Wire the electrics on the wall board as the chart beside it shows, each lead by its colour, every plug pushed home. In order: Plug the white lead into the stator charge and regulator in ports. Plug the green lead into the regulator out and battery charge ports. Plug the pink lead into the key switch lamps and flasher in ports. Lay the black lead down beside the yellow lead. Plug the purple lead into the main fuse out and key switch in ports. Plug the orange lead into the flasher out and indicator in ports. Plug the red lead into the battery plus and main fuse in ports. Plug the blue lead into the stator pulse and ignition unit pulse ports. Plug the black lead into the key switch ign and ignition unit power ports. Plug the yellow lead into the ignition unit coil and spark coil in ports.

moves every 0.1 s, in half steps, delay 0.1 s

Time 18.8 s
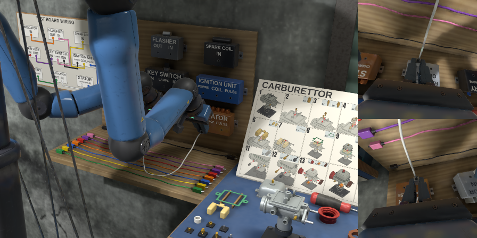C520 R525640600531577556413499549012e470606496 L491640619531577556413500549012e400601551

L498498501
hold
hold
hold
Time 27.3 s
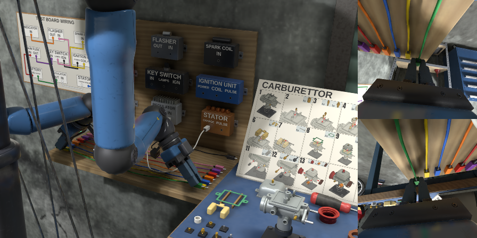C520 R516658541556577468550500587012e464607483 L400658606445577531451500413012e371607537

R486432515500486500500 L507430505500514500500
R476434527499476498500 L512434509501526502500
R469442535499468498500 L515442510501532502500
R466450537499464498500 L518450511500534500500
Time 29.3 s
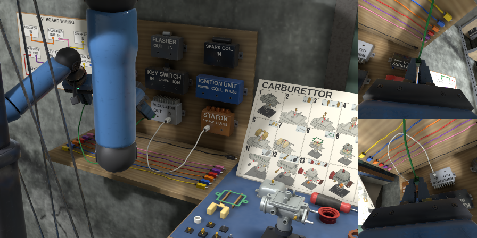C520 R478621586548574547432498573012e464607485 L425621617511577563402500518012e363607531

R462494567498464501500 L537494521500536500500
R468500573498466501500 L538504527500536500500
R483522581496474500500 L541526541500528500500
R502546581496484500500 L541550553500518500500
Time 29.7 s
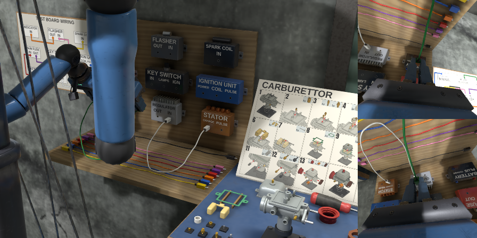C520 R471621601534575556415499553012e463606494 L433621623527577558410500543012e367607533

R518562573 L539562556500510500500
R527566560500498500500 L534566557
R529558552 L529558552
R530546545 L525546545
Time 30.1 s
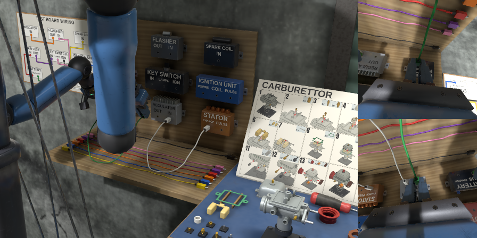C520 R475634617532576556413501548012e462605505 L441635635531577555413500549012e373607541

R525530541 L523528540
R521514534 L520514535
R513504518 L512504521
hold
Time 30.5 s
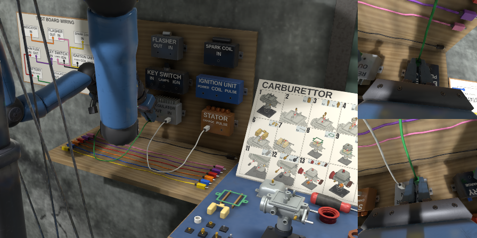C520 R480640626531576556413500548012e463602512 L446640644531577555413500549012e379606548

R501500497
hold
hold
hold
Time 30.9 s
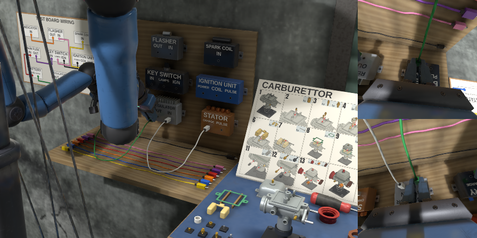C520 R480640625532576556413500549012e463602513 L446640644531577556413500549012e379606549

R505500509 L506502510
R510500517 L510502517502500499500
R509500520 L511500519
R509500520 L511498519
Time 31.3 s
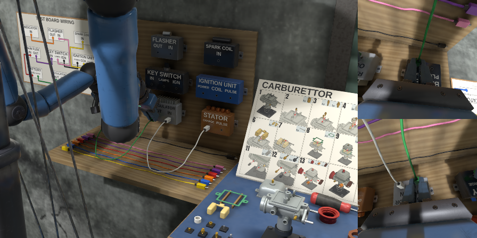C520 R481640628532576556413500549012e464602515 L447640646531577556413500549012e380605550

R511502519 L510502517
R514504524501500502500 L513504523
R516506528 L516506528
R518508531 L517508530
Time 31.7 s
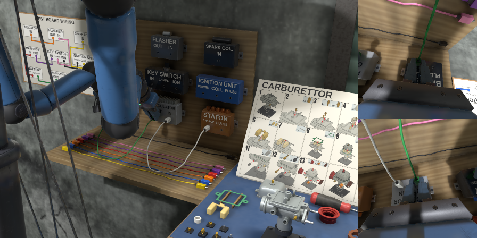C520 R482640630531577556413500549012e464600518 L448640648531577556413500549012e383605553

R512508525502500499500
L513508523
hold
hold
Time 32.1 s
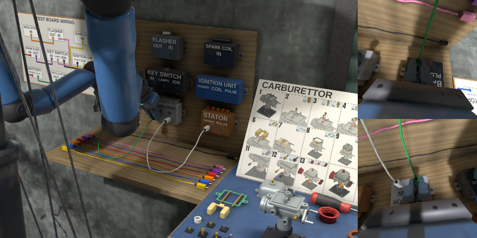C520 R482640630531577555413500549012e464600520 L449640649531577555413500549012e384604555

R507504512 L506504510
R500502500 L500502500
R499500498 L499500498
hold
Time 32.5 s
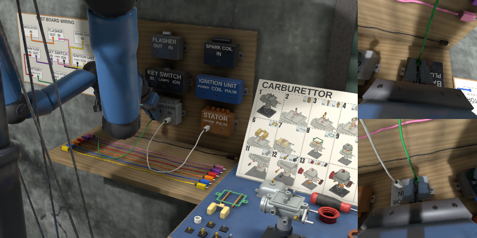C520 R482640630531577556413500549012e464601518 L449640649531577556413500549012e383605553

hold
hold
R500500500
R497500499 L500500500
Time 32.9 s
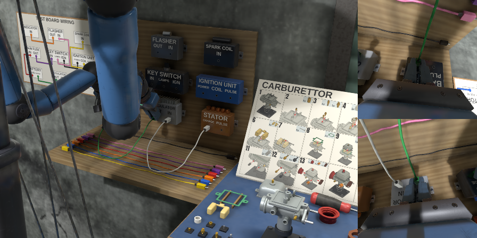C520 R482640630531577556413500549012e464601517 L449640649531577556413500549012e382605553

hold
L499500498
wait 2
R496500497500500500510 L499500498500502500510
R496500497500500500509 L499500498500500500509
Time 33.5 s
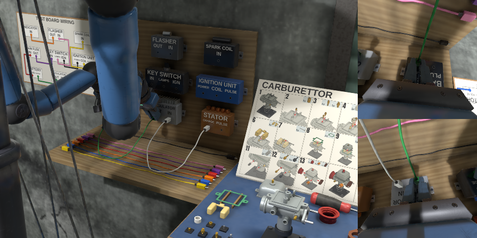C520 R482640630532576556413500549012e464601517 L449640649531576556413500549012e382605552

hold
hold
hold
hold
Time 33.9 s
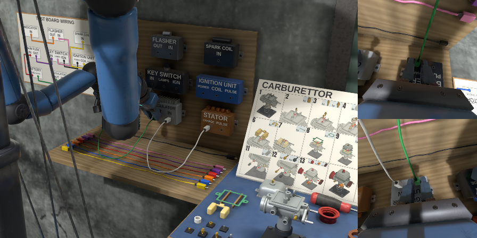C520 R482640630532576556413500549021e464601517 L448640649531576556413500549021e382605552

R495496491 L495496491
R489490476 L487488477
R482482460 L478480462
R477476446500502500500 L470474450500498500500
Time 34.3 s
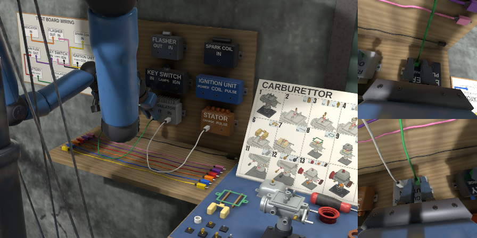C520 R480639626532576556413500549021e464602515 L447639646531577556413500549021e381605550

R485476437501510502500 L465476451500490500500
R505480428504520503500 L465480458499478498500
R524488432505528504500 L469488469499468498500
R537496440505532504500 L474494482499464498500
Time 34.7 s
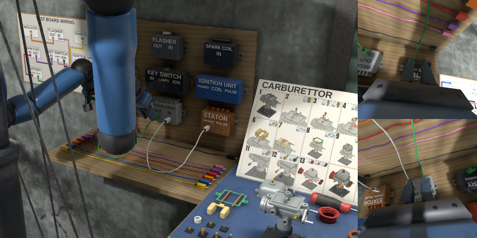C520 R479634612536576554418498558021e463605504 L439634636525576559408501538021e375607542

R545500449504534503500 L477500492499464498500
R548502455504534503500 L478502498499464498500
R546504460503536501500 L480504502499462498500
R547504462503536501500 L484504504501462497500
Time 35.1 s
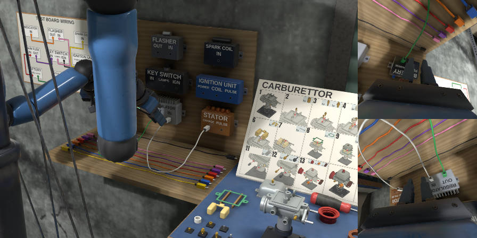C520 R489634601547575546436494576021e464606496 L434634634509577564401503511021e374607540

R549504465503536501500 L485504506501464497500
R550504470501536502500 L485506506499464498500
R549504473500538500500 L485506506499464498500
R547504474500538500500 L485506506501464497500
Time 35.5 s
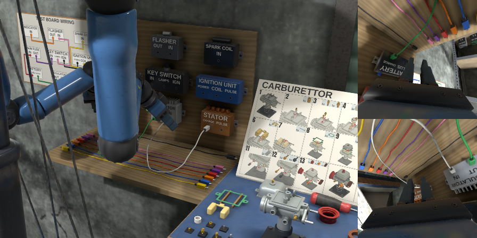C520 R500635594557575532459492591021e464606496 L430635635493577564402505483021e377606543

R548504475501536502500 L486506508501466497500
R550504474501536502500 L484508509500466500500
R550506474500538500496 L485508511502464499496
R549508477500538500500 L487508510501464497500
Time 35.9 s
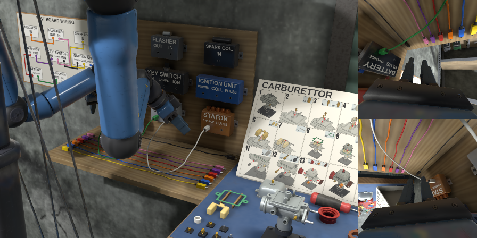C520 R510636588563576516486491599021e465606500 L427637637477576560410506458021e382606548

R549508477500536500500 L487510510501466497500
R549510477501536502500 L485512511502466499500
R550514479501536502500 L485514511502464499500
R552520478500536500500 L486516512502464499500
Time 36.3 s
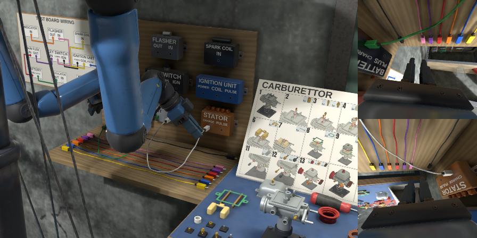C520 R521638583565576498514490598017e468604505 L424639639463576553424508435017e387604553

R550526479500536500500 L486522512502466499500
R548532480502534499500 L485530511501468497500
R541540484502530499500 L487538510501472497500
R532550487501524502500 L491548508502478499500
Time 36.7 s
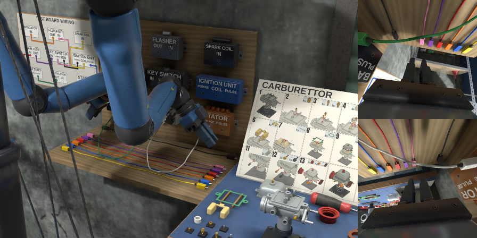C520 R532645578562576481540490591017e472602512 L421645642451576543444510418017e393601559

R521552493501516502500 L493552504500486500500
R510548494 L496548500500494500500
R502534499 L500532500
L501514497
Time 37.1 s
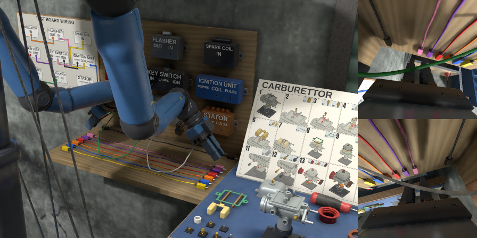C520 R536656577559577475549490587017e475600516 L420656643447576538451510413017e396599563

hold
hold
R499500498
R502508499 L500508500
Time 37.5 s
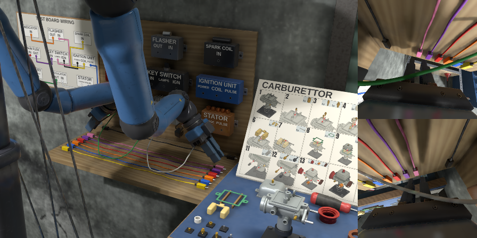C520 R536656577559577476549490587017e475600516 L420657643448576539451510413017e396599563

R503522501499502498500 L500520500
R504528503 L501526502499502498500
R503526501 L501528502
R502518499 L499520498
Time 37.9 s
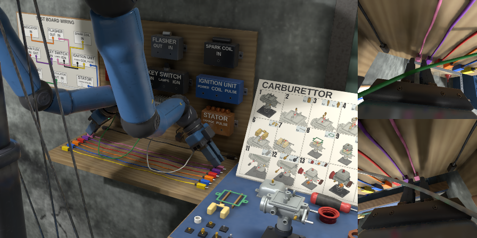C520 R537661577560576475549490586017e476600518 L420661643448576539451510414017e396599564

R499510498
L502502499
R500500500
R500498500500500500483 L500500500500500500483
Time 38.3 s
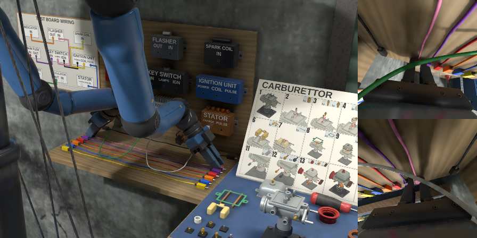C520 R537663577560576475549490586017e476599518 L420663643449577539450510414017e396599564

hold
R500500500
hold
hold
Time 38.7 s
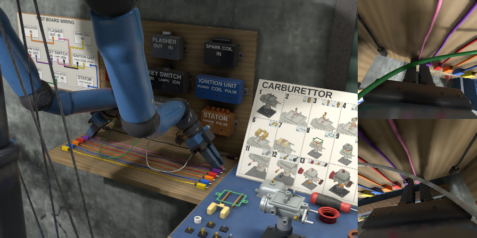C520 R537663577560576475549490586012e476600518 L420663643449577539450510414012e396599564

hold
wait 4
R501498502 L501498502
hold
R501500502
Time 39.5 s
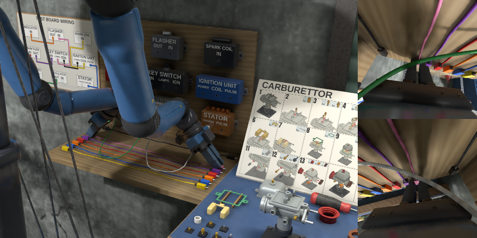C520 R537663577560576475549490586012e476599518 L420663643449577539450510414012e396599564

hold
hold
R500478500 L500480500
R498458497 L499458498
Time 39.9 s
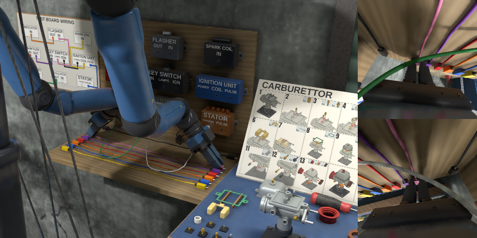C520 R537663577560576475549490586012e476599519 L420663643449577539450510414012e396599564

R491448484500496500500 L492448486498504501500
R482446469497490499500 L482448469497510504500
R470456446494482501500 L469456444497518504500
R458468425492474502500 L457468423496524505500
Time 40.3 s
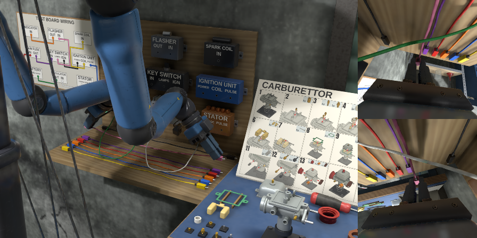C520 R534652573561576478544490589012e474602512 L418652638451577541445509417012e392601559

R448478412492470502500 L452478410494528506500
R445484407492468502500 L450484407495530507500
R446488409491466500500 L450488407495532507500
R446484416491466500500 L456488410496534505500
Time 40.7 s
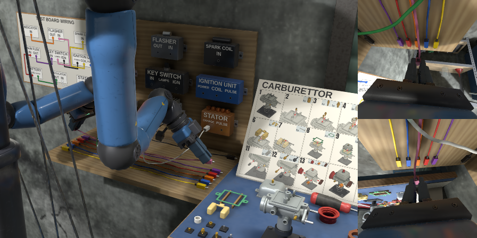C520 R523647554563577489522496597012e465607488 L408647619457577548428504430012e375607541

R450470443494464501500 L479480427499536503500
R456456474497464499500 L505472447502536499500
R461444508500464500500 L531466469503536494500
R464436534501464502500 L551462485503536489500
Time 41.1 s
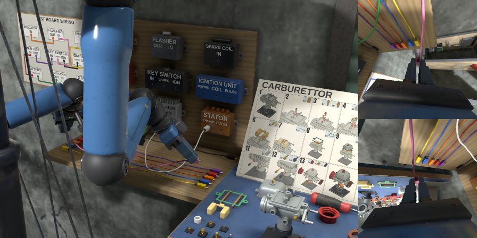C520 R512639544565576504495499600012e461605465 L405642604472577558412504452012e357606528

R467432551503464501500 L565462493504534486500
R467430560504466500500 L572462498506534485500
R466428565505466502500 L578462500505534484500
R463430569504466503500 L582462502502534483500
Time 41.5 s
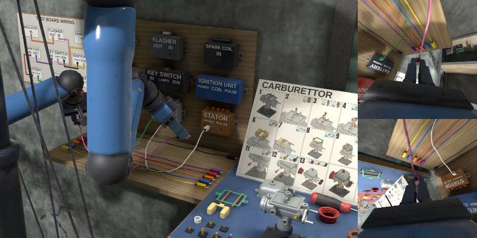C520 R505624556561576522469497595012e462605466 L420633603496576565404514477012e353605527

R464430571504466503500 L584462503502534483500
R465430572504466503500 L586462507502534483500
R464432575504466503500 L588462506499534482500
R463432578505468504500 L589462507499534482500
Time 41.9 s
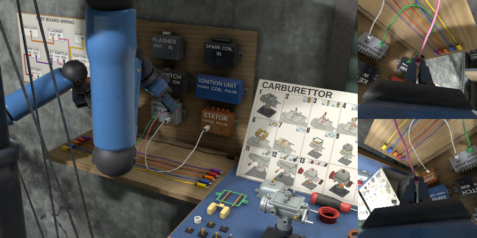C520 R497608571551576539445494584012e464607479 L439625604522574563404527502012e358606530

R467430580505468504500 L590464509497534483500
R468430582504466503500 L591464511495534482500
R471434583504466503500 L591464515495534482500
R475436585505468504500 L591466520496532484500
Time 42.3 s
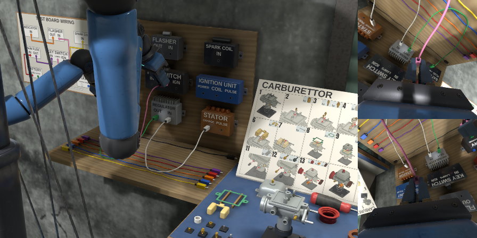C520 R489593589538576553426490567012e465606499 L459617606547571553412539525012e368607535

R483440588505472504500 L589468528494528485500
R492448587502476503500 L582474536495524487500
R506466579501484502500 L565482546495518491500
R518482568503490501500 L549490550498510497500
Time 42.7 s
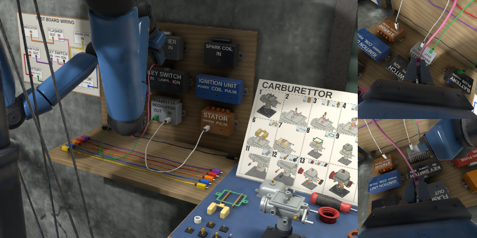C520 R486581608524576560415487551012e467599520 L478611613563567539423549541012e381606545

R523492554 L535496547
R521496541 L524498539500500500500
R513500520 L512498521
R505500504
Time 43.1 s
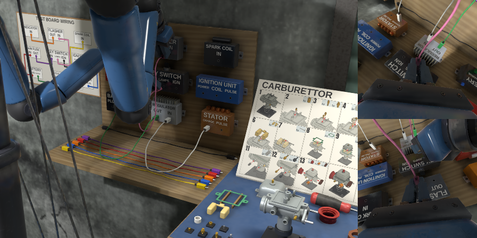C520 R491580619522576562414486548012e470595530 L485610623565567537424550542012e390603554

R499500498 L497500499
hold
hold
hold
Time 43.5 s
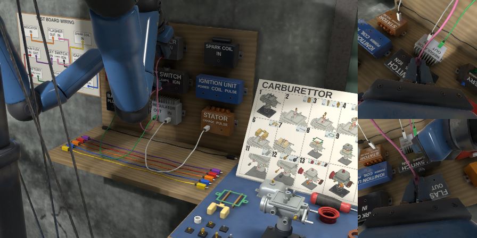C520 R491580619522575562414486548012e471594530 L485610623565567537424550542012e391603554

hold
hold
hold
hold
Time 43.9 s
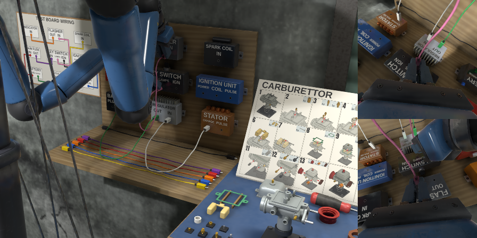C520 R491580620522575562414486548012e470594530 L485610623565567537424550542012e391603554

hold
hold
hold
R504500507498500501500 L507500508
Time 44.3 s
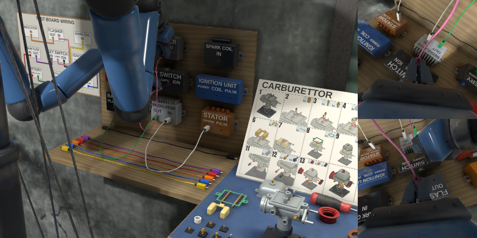C520 R491580619522575562414486548012e470594530 L485610623565567537424550542012e391603554

R508500514 L511500515
R510498517 L510500517
R511500519 L510500517
R511500519 L510500517
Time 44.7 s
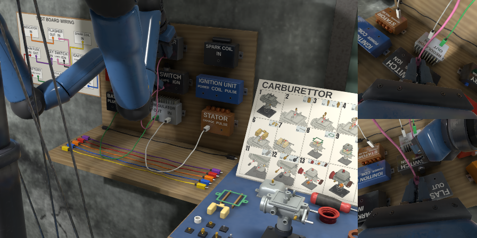C520 R493580622522576561414486548012e471593532 L486610625565567536424550542012e393602556

R512504521 L514504522
R515506526 L516506525
R514508529 L518508529
R513508527
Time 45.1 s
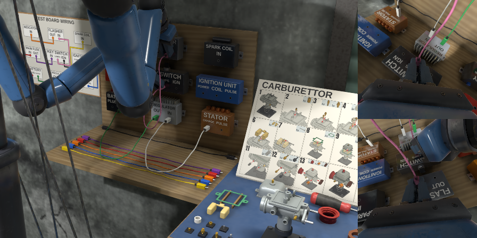C520 R493580624522577560414486549012e472592534 L487610627564567536424550542012e395601558

hold
L516508521
hold
R510508522
R509508520 L513508520
R506504510 L508504509
R500500500 L500502500
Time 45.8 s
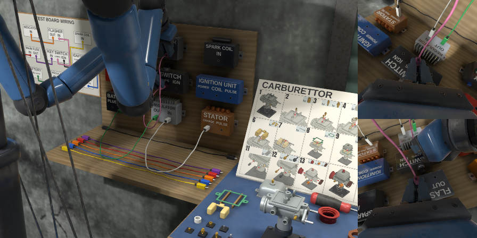C520 R494580624522577560414487549012e472591534 L487610627564568536424550542012e395601559

R499500498 L499500498
hold
R500500500
hold
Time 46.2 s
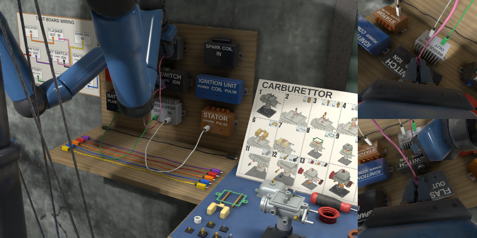C520 R494580624522576561414486548012e472592533 L487610627565567536424550542012e394601558

hold
hold
R499500498 L499500498
R498500497
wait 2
